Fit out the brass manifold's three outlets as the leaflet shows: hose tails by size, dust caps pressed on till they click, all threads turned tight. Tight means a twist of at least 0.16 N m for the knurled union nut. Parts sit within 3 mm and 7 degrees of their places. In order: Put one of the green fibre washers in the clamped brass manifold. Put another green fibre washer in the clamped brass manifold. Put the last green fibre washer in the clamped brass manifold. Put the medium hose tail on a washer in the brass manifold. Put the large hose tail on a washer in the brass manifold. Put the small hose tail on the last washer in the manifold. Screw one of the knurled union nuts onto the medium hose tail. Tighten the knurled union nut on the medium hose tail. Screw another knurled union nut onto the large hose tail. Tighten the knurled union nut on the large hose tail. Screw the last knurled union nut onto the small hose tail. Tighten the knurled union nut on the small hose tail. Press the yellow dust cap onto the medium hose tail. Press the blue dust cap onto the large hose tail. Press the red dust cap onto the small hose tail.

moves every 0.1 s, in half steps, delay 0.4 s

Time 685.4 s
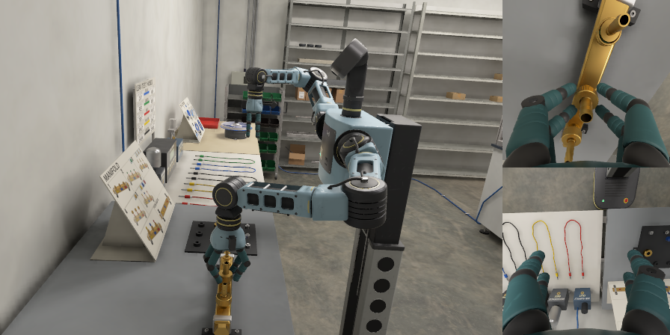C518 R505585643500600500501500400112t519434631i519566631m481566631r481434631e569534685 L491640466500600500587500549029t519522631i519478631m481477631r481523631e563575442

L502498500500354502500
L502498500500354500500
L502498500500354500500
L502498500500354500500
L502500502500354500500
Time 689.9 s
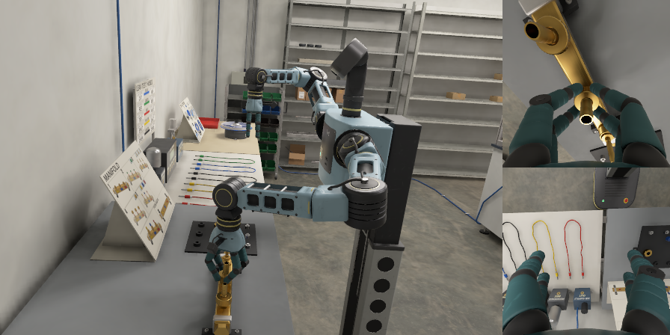C518 R505585643500600500501500400112t519434631i519566631m481566631r481434631e569534685 L491640466500600500419500559009t519512630i519488630m481485630r481515630e564576442

L504498502500646500500
L504498502500646500500
L504498502500646500500
L504498502500646500500
L504498502500648500500
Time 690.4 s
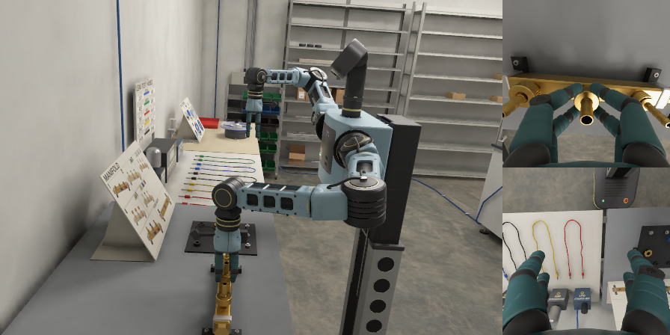C518 R505585643501600500501500400112t519434631i519566631m481566631r481434631e569534685 L491640466500600500511500599009t519512630i519488630m481485630r481515630e563575442

L504498502500640500500t499491496i500517492
L504498502500604500500t499495498i500511495m500511495r500489495
Lt499504500i500499499m500501499r500499499
L504498500500518500500t499509502i500491501m500493501r500506501
L504498500500488500500t499510501i500490501m500493501r500507501
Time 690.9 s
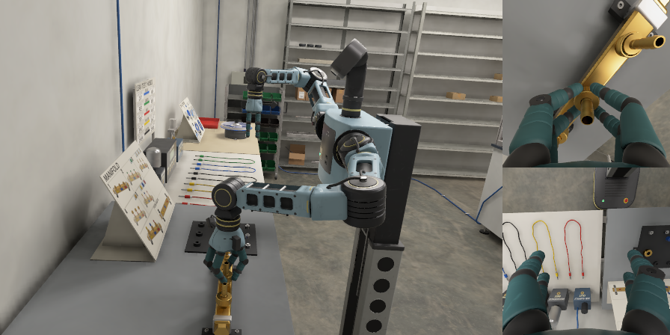C518 R505585643501600500501500400112t519434631i519566631m481566631r481434631e569534685 L491640466500600500591500541009t519512630i519488630m481485630r481515630e563575442

L504498500500446500500t500508501i500491501m500493501r500507501
L502498500500404500500t500503500i500495500m500496500r500504500
L502498500500374500500i500499500m500499500r500501500
L502500500500362500500t500499500
L502500502500360500500
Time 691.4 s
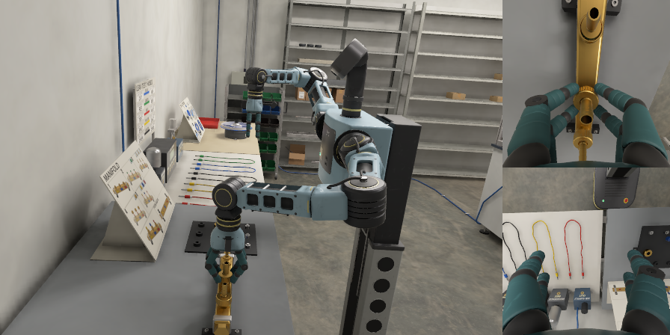C518 R505585643500600500501500400112t519434631i519566631m481566631r481434631e569534685 L491640466500600500599500511026t518522631i519479631m481479631r481521631e563575442

L502498502500358502500
L502498502500358502500
L502498500500358500500
L502500500500358500500
L502498500500358500500
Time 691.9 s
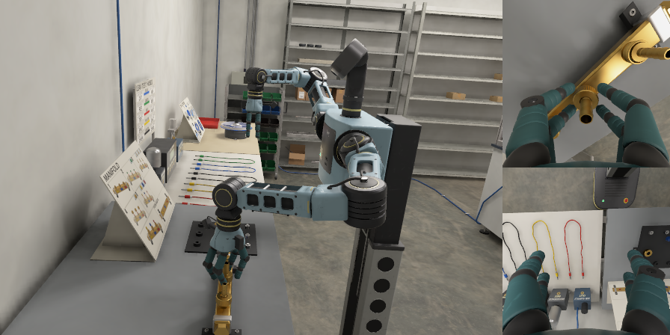C518 R505585643500600500501500400112t519434631i519566631m481566631r481434631e569534685 L491640466500600500554500584029t519523631i519477631m481477631r481523631e563575442

L502498502500358500500
L502498502500358500500
L502500502500356500500
L502500500500356500500e496496500
L502498500500358500500
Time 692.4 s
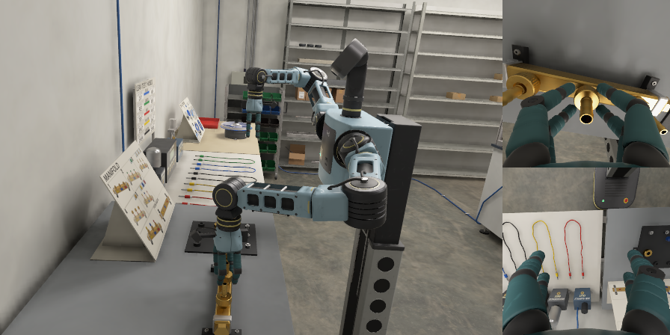C518 R505585643500600500501500400112t519434631i519566631m481566631r481434631e569534685 L491640466500600500457500590029t519522631i519477631m481477631r481523631e564576442

L500498500500358500500
L502498502500358500500
L502500502500358500500
L502498502500358500500
L502498500502358500500t500499500i500501500m500501500r500499500
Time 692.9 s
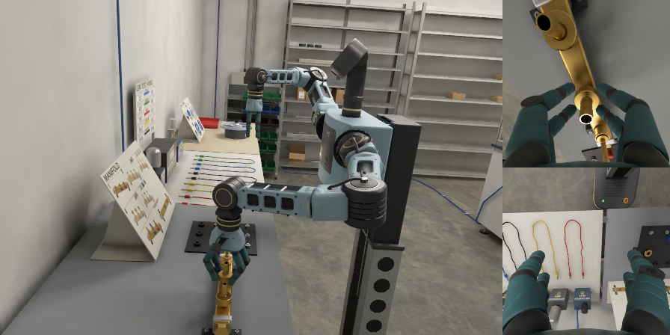C518 R505585643500600500501500400112t519434631i519566631m481566631r481434631e569534685 L491640466500600500401500511029t519522631i519477631m481477631r481523631e563575442

L502500500502358500500t500495499i500507498m500507498r500493498
L502500500500358500500t500495500i500505500m500505500r500495500
L502498500500358500500t500495500i500504500m500505500r500496500
L502498502500364500500t500496501i500503501m500503501r500497501
L502498502500402500500t500495500i500504500m500499500r500502500
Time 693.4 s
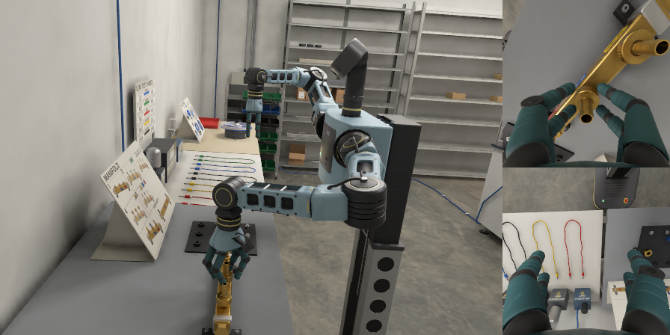C518 R505585643500600500501500400112t519434631i519566631m481566631r481434631e569534685 L491640466500600500438500422028t519522631i519478631m481478631r481522631e563575442

L502500502500446500500t500500499i500504500
Lt500497499i500502499m500505499r500496499
Lt500493498i500508497m500514496r500488497
Lt500492497i500509496m500514495r500487496
Lt500492497i500510496m500514495r500487496
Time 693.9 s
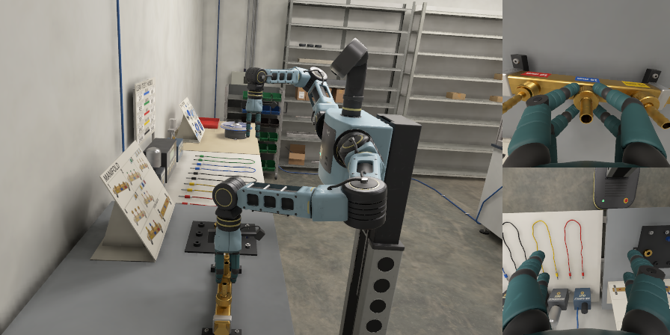C518 R505585643500600500501500400112t519434631i519566631m481566631r481434631e569534685 L491640466500600500522500403015t519515632i519484631m481481631r481519631e563576442

L502498500500522500500t500492497i500511496m500514494r500486495
L502498500500564500500
L502498500500602500500
L502498500500626500500m500514495
L502498502500634502500t499492497i500513495m500516494r500485494
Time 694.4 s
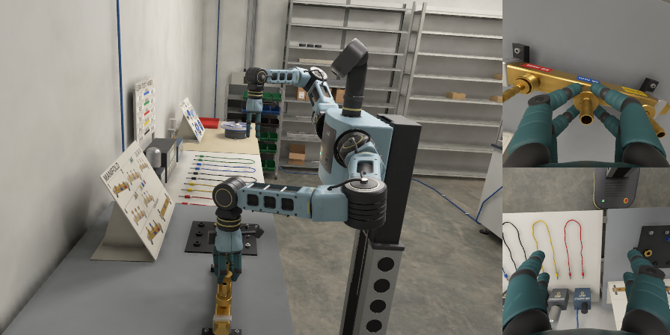C518 R505585643500600500501500400112t519434631i519566631m481566631r481434631e569534685 L491640466500600500526500403010t519513630i519487630m481484631r481516631e563576442

L502498502500636502500t499491497i500515494m500517493r500483493
L502498502500636502500t499490496i500516493m500519492r500481492
L502498502498636500500e496492498
L502498502498636500500
L502498502498636500500m500518492
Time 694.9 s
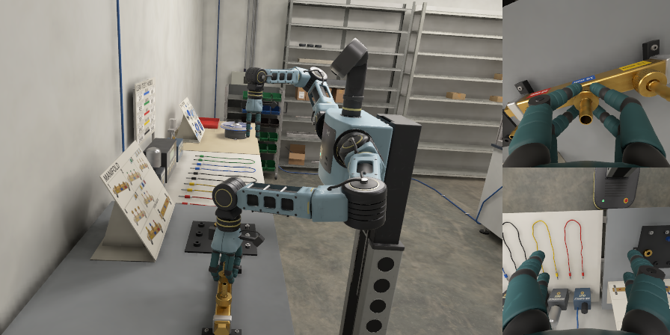C518 R505585643500600500501500400112t519434631i519566631m481566631r481434631e569534685 L491640466500600500454500411009t519512630i519487630m481485631r481516631e564576442

L502498502500636500500
L502498502500636500500
L502498502500636500500
L502498502500634500500
L502498502498634502500
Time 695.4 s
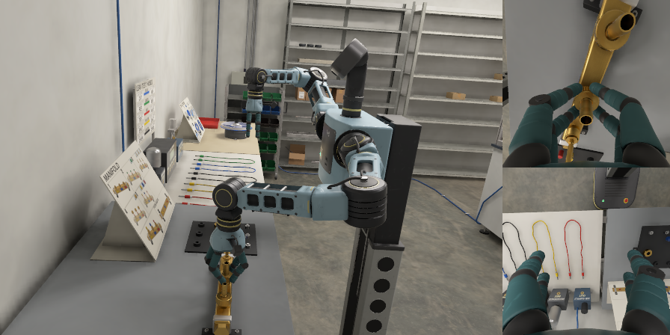C518 R505585643500600500501500400112t519434631i519566631m481566631r481434631e569534685 L491641466500600500401500487009t520512630i519487630m481486630r481515631e563575442

L502498502500636502500
L502498502500614502500t498493497i501513494m501514494r501484493
L502498502500572500500t498491496i500515493m500515493r500483493
Li500516493m500516493
Lt498492496r500482492
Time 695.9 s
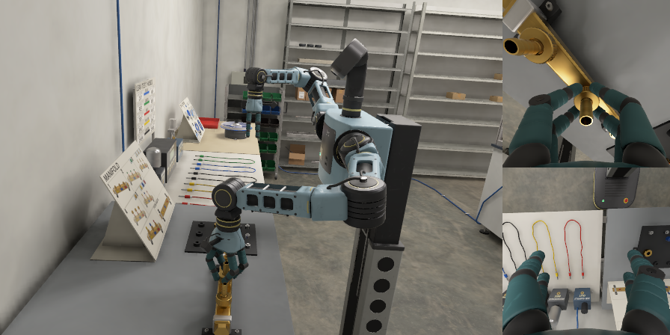C518 R505585643500600500501500400112t519434631i519566631m481566631r481434631e569534685 L491641466500600500433500574008t520511630i519487630m481487630r481515630e563575442

L502496504500504500500r500481492
hold
hold
hold
Lt498498499i500510496m500510496r500487495
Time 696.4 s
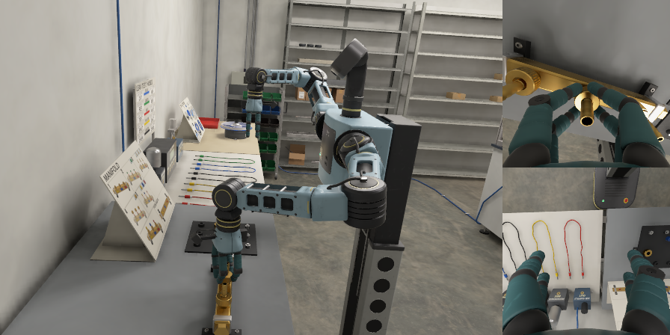C518 R505585643501600500501500400112t519434631i519566631m481566631r481434631e569534685 L491641466500600500467500594006t521509629i519487630m481487630r481516631e563575442

Lt498507501i500499499m500499499r500498498
Lt498513502i500492501m500491501r500505500
Lt498514502i500491501m500490501r500506500
L504498502t499511501i500492501m500491501r500506501
Lt499504500m500496500r500503500
Lt499500500i500499500m500499500r500501500
L502498500t500498500m500501500
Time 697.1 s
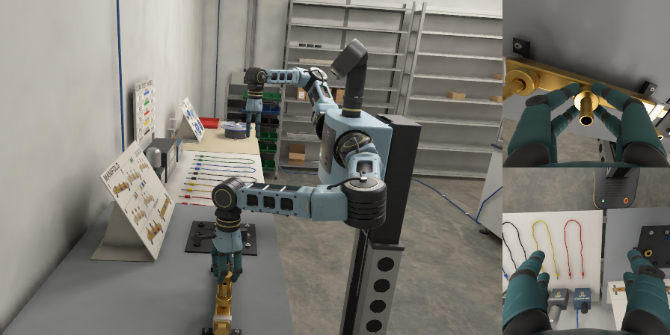C518 R505585643500600500501500400112t519434631i519566631m481566631r481434631e569534685 L491640466500600500468500595023t519520631i519481631m481481631r481520631e563575442

L502488500
L502474502
L502452504500494500500
L501432508500484500500
L499412522500474500500m500499500
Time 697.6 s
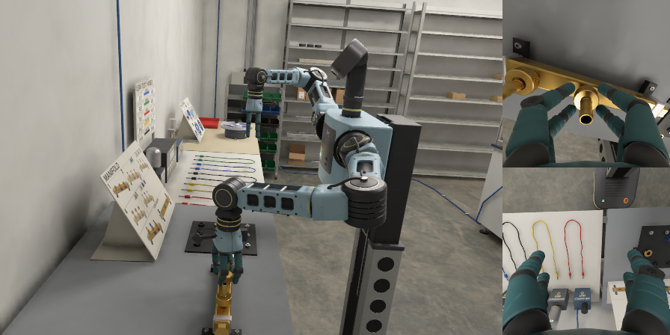C518 R505585643501600500501500400112t519434631i519566631m481566631r481434631e569534685 L491640466500600500468500595030t519523631i519477631m481477631r481523631e563575442

L497402545500464500500
L495410577500456500500
L492428606500448500500
L488460626500446498500
L486486637500444498500
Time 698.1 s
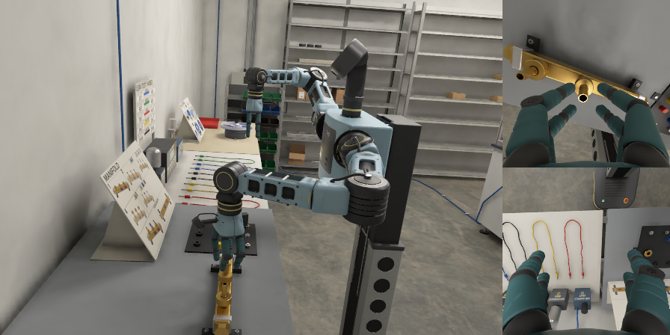C518 R505585643500600500501500400112t519434631i519566631m481566631r481434631e569534685 L491626469500600500457500590029t519523631i519477631m481477631r481523631e563573442

L486508641500444500500e409524547
L488522640502444500500
L490532638502444500500
L490538636502444500500
L489544634502444500500
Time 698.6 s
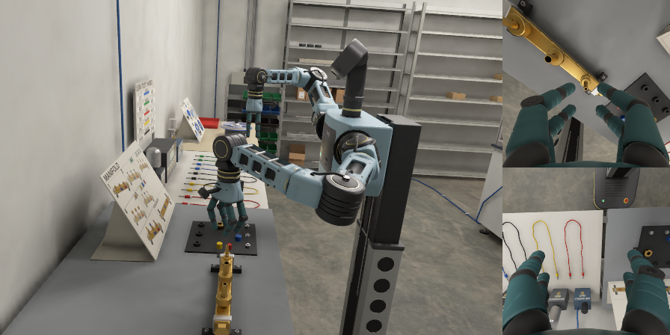C518 R505585643500600500501500400112t519434631i519566631m481566631r481434631e569534685 L488618493500600499427500568029t519523631i519477631m481477631r481523631e548577448

L489550632502444502500
L489554630502444502500
L489554630500444502500
L489556628500444502500
L489558628500444502500
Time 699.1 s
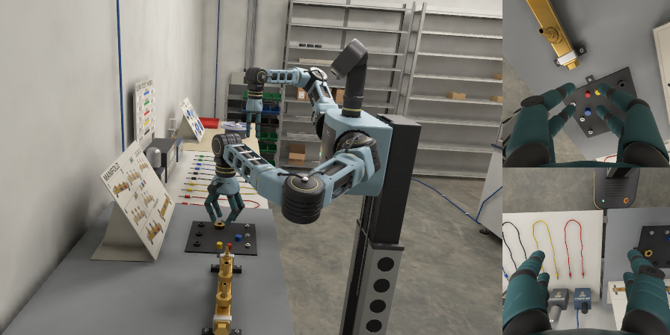C518 R505585643500600500501500400112t519434631i519566631m481566631r481434631e569534685 L485626521501600500406501534029t519523631i519477631m481476631r481523631e531584462

L490558624502444502500
L491554616502446502500
L491546600502448502500
L493538581502452502500
L495526559502460502500
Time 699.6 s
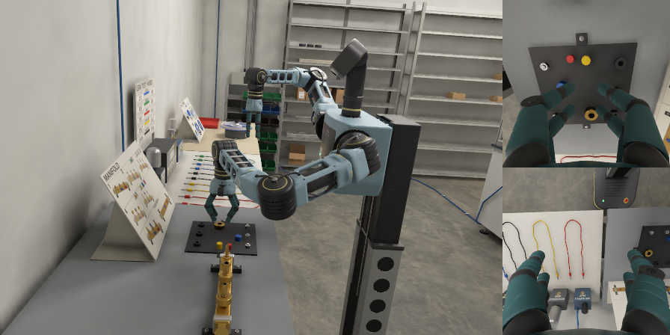C518 R505585644500600500501500400112t519434631i519566631m481566631r481434631e569534685 L482638548501600499400501495029t519523631i519477631m481476631r481523631e519591482

L497516541502470502500
L498508520500482502500
hold
L502500500
hold
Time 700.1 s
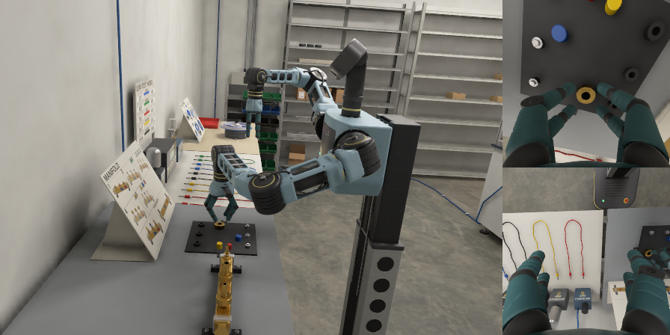C518 R505585644500600500501500400112t519434631i519566631m481566631r481434631e569534685 L481645565501600500407501464029t519523631i519477631m481476631r481523631e516595498

hold
hold
hold
hold
L502500496
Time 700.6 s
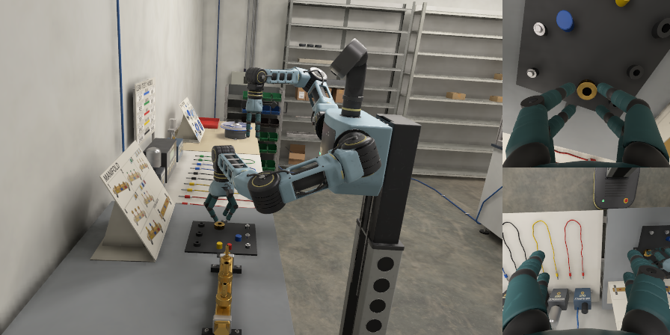C518 R505585644500600500501500400112t519434631i519566631m481566631r481434631e569534685 L480646566500600499408500460029t519523631i519477631m481476631r481523631e516595499

hold
L502500496
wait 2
L500508498
L500516498
L500528500
L502532500
L502532500
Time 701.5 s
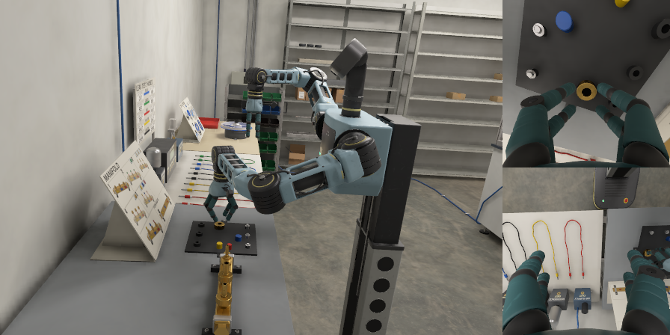C518 R505585644500600500501500400112t519434631i519566631m481566631r481434631e569534685 L480646566500600499408500460029t519523631i519477631m481476631r481523631e516596499

L502526498t500495500i500505500m500505500r500495500
L502518498
L502512498t500495500i500505500m500505500
Lt500495500i500505500m500505500r500495500
Lt500495500i500505500m500505500
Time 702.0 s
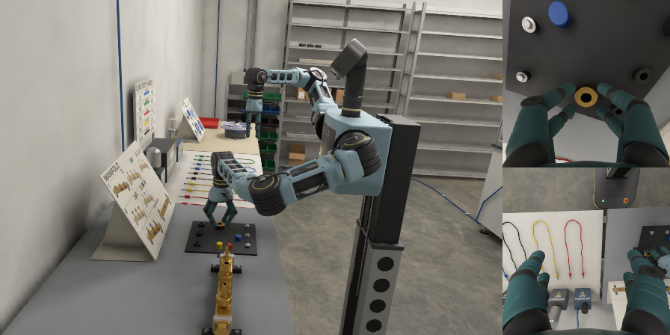C518 R505585644500600500501500400112t519434631i519566631m481566631r481434631e569534685 L480652566500600499408500460027t519522631i519478631m481477631r481522631e517598499

Lt500495500i500505500m500500499r500501500
Lt500498499i500504498m500505498r500496498
Lt500494497i500511495m500513495r500488495
Lt500492496i500513494m500515494r500485494
Li500512495m500513495r500487495
hold
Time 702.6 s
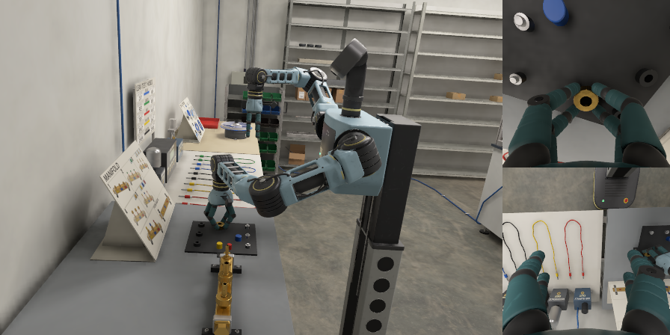C518 R505585644500600500501500400112t519434631i519566631m481566631r481434631e569534685 L480654566500600499408500460014t519514631i519484632m481482631r481518631e517598499

hold
L502488498
L503476492502498500500
L503460475502490502500
L507450453500478500500
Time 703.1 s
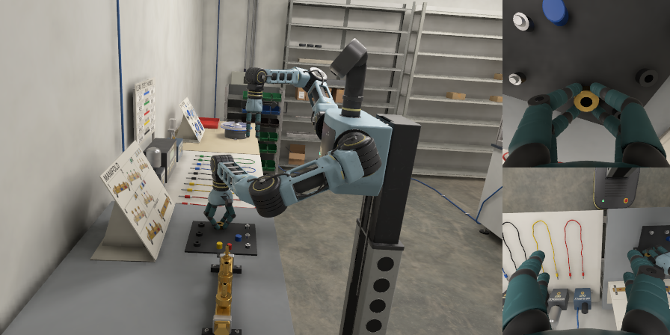C518 R505585644500600500501500400112t519434631i519566631m481566631r481434631e569534685 L480654566500600499408500460010t519513630i519486630m481484630r481516630e517598499

L507442423500462500500i500512495m500513495r500486495
L508440398500448500500t499492497i500514494m500515494r500484494
L510438378500436500500t499491496i500516493m500517493r500483493
L511440368500428498500t499490496m500518493r500482493
L512442362500424498500t499491496i500516493
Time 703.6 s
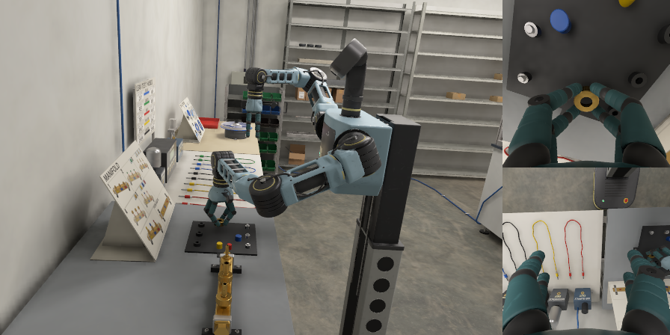C518 R505585644501600500501500400112t519434631i519566631m481566631r481434631e569534685 L480648562500600500411500454010t519513630i519487630m481484630r481516630e518596493

L512444360500422498500
L512446360500422498500e555466403
L512450358500420498500e560456407
L512454358498420498500e563452414
L512456358500420498500
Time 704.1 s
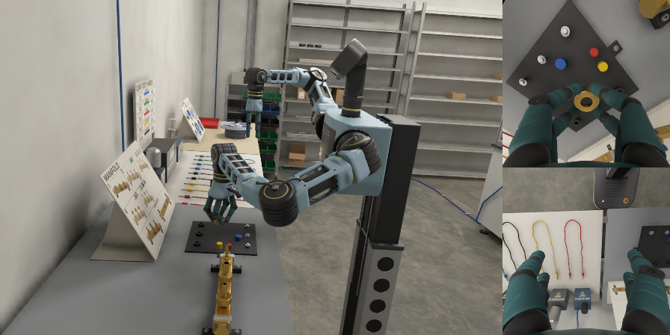C518 R505585644501600500501500400112t519434631i519566631m481566631r481434631e569534685 L482636537499600501441500419008t519512629i519487630m481485630r481516630e526593472

L512460362500422498500
L511466368500422498500
L511476384498426498500
L509484402498432498500
L508494429500444500500
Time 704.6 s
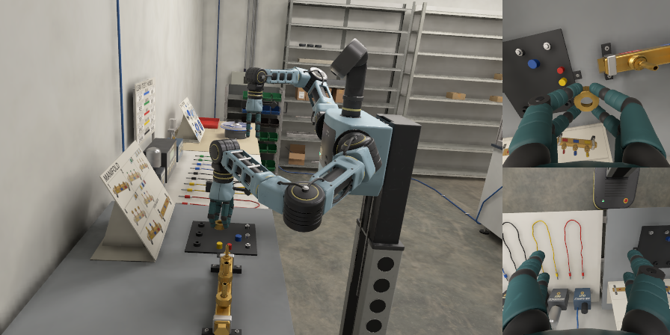C518 R505585643501600500501500400112t519434631i519566631m481566631r481434631e569534685 L484626509499600501493501400008t519512629i519487630m481485630r481516631e540585454

L504498451500458500500
L503500473500474500500
hold
L502500498498496500500
hold
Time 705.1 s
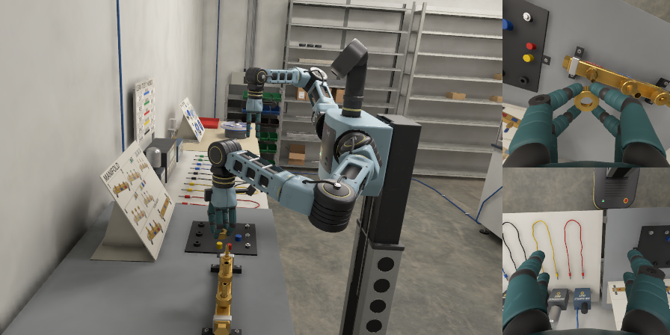C518 R505585643500600500501500400112t519434631i519566631m481566631r481434631e569534685 L486622488500600501541501409008t519512629i519487630m481485630r481516631e550580447

hold
hold
hold
hold
L504498502
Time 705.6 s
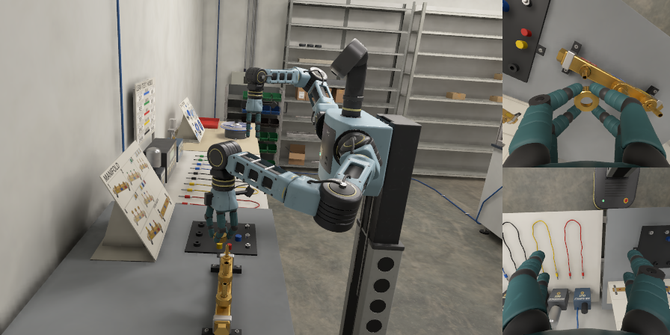C518 R505585643501600500501500400112t519434631i519566631m481566631r481434631e569534685 L486622485500600500548500412008t519512629i519487630m481485630r481516631e551580446

hold
hold
L502498502
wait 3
L509506505
L515512510
L524522515
L526526517
L524530513
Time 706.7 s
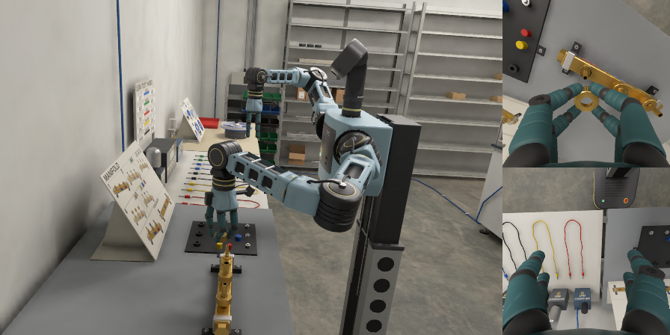C518 R505585643500600500501500400112t519434631i519566631m481566631r481434631e569534685 L486622486500600500548500412008t519512629i519487630m481485630r481516631e551580446

L517532510
L511532507
L506532503
L502532502
L502530500
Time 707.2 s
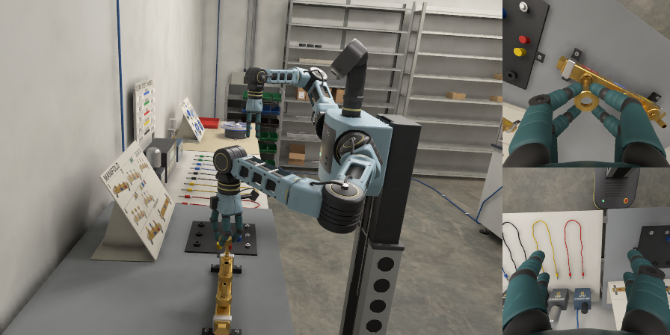C518 R505585643500600500501500400112t519434631i519566631m481566631r481434631e569534685 L490627489499600500548500412008t519512629i519487630m481485630r481516631e553581446

L502528500
L502526498
L502522498
L502518500
L502514500
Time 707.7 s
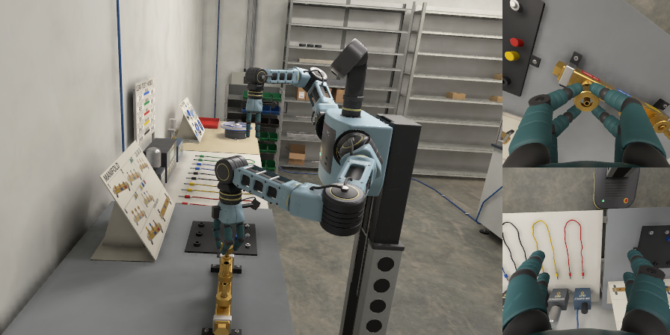C518 R505585643500600500501500400112t519434631i519566631m481566631r481434631e569534685 L491634489500600500548500412008t519512629i519487630m481485630r481516631e554582446

L502510502
L502506500
hold
hold
L502502500500546500500
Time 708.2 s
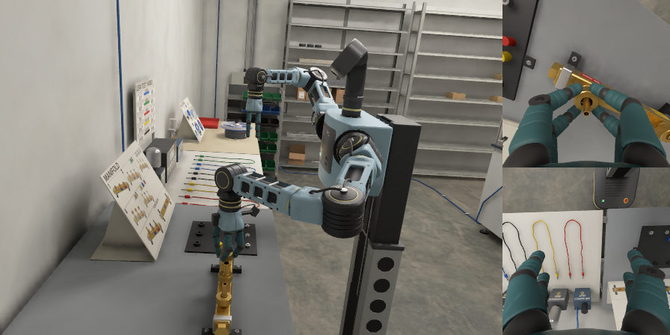C518 R505585643500600500501500400112t519434631i519566631m481566631r481434631e569534685 L491639489500600500548500412008t519512629i519488630m481485630r481516631e554583446

L502502500500594500500
L500502500500632500500
L500502500500644498500
L500502500500646498500
L500502500500648500500
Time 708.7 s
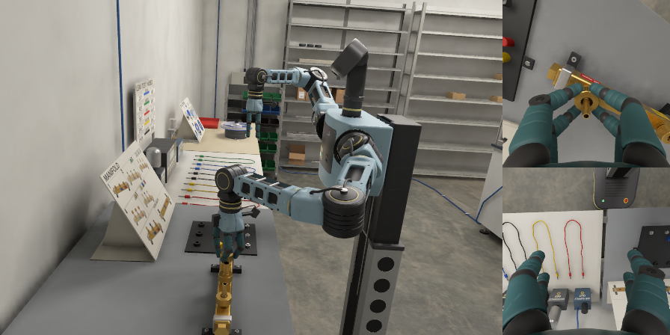C518 R505585643500600500501500400112t519434631i519566631m481566631r481434631e569534685 L491639489499600500538500408008t519511629i519488630m481485630r481516631e554583446

L500502502500648500500
L500502502500648500500
L500502502498648500500
L500502502498648500500e496494500
L500502504498648500500
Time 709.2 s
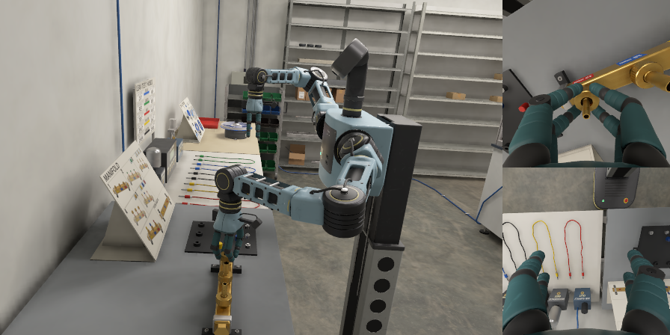C518 R505585643500600500501500400112t519434631i519566631m481566631r481434631e569534685 L491639489500600500442500418008t520511629i519488630m481486630r481516631e554583446

L500502504500648500500
L500502504500648500500
L500502504500650500500
L502502504498650502500
L502502504498648502500
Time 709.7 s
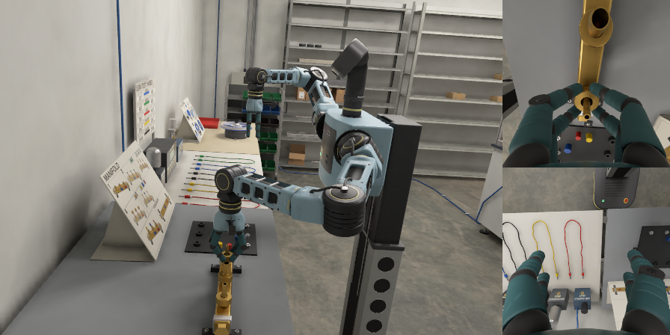C518 R505585643500600500501500400112t519434631i519566631m481566631r481434631e569534685 L491639488500600500400500508008t520511629i519488630m481485630r481516631e554582445

L502502504500648500500
L502502504500648500500
L502502504500648500500
L504502504500648502500
L504502502500648502500
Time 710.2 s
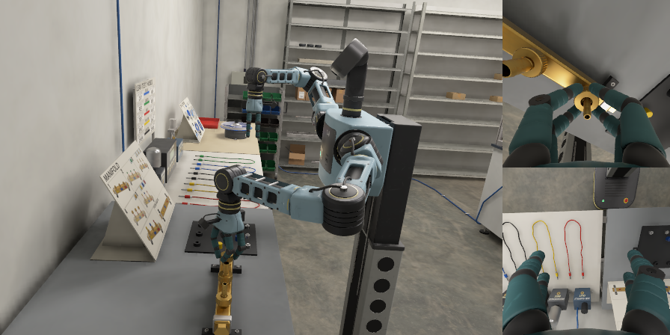C518 R505585643500600500501500400112t519434631i519566631m481566631r481434631e569534685 L490639488500600500457500590007t520511629i519488630m481485630r481515631e554582445

L504502502500648502500e498494500
L504502502500648500500
L504502502500648500500
L504502500500648500500
L502502500500642500500r500482492
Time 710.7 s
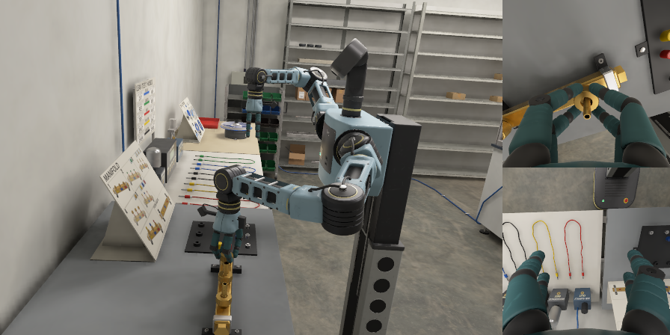C518 R505585643501600500501500400112t519434631i519566631m481566631r481434631e569534685 L490639489500600500557500582007t520511629i519488630m481485630r481516631e554581445

L502502500500604502500t499497499i500509496m500511495r500488495
L502502500500560500500t499505501i500498500m500501499r500498499
L502502500500518500500t499510502i500491501m500493500r500506500
L502502500500490500500t499510502i500490502m500492501r500507501
L502500500500446500500t499509501i500491501m500492501r500507501
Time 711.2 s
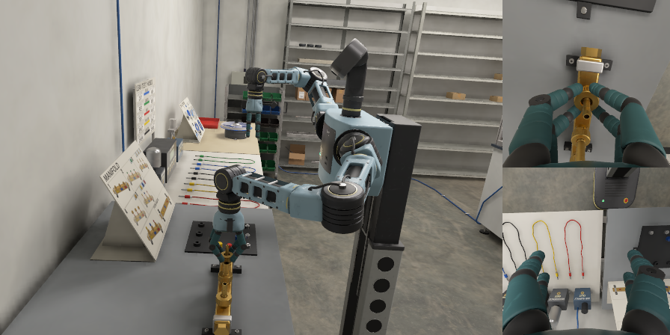C518 R505585644500600500501500400112t519434631i519566631m481566631r481434631e569534685 L490639489500600500600500494007t520511629i519488630m481485630r481516631e553581445

L502498500500404500500t500503500i500496500m500496500r500503500
L504498500500372500500i500499500m500499500r500501500
L502498500502358502500e500496500
L502500500500354502500t500499500
L502500500500354500500
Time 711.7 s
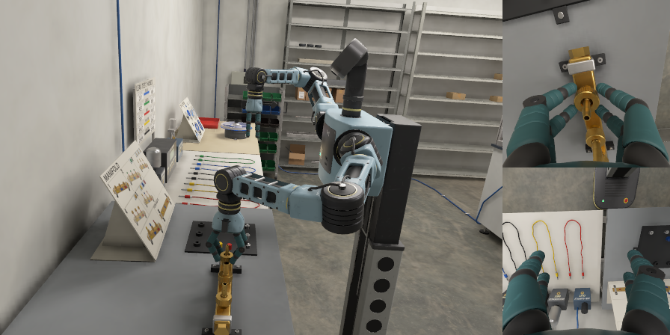C518 R505585643501600500501500400112t519434631i519566631m481566631r481434631e569534685 L490640489500600500600500494030t518523631i519477631m481477631r481523631e553581445

L502500500500354500500
L502498500500354500500
L502498500500354500500
L502498500500354500500
L502498500500354502500
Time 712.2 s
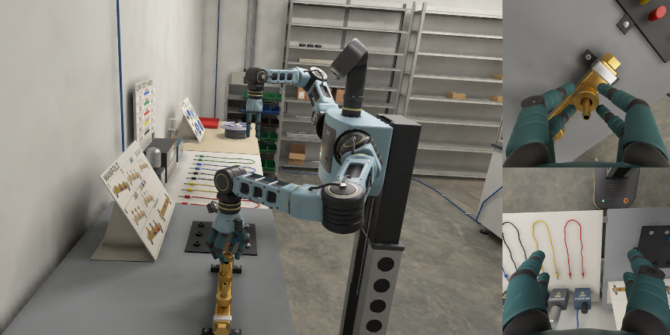C518 R505585643500600500501500400112t519434631i519566631m481566631r481434631e569534685 L490640489500600500559500581029t519523631i519477631m481477631r481523631e553581446

L502500500500354502500
L502500500500354500500
L502500502502354500500
L502498502502354500500e498498500
L504500502500354500500
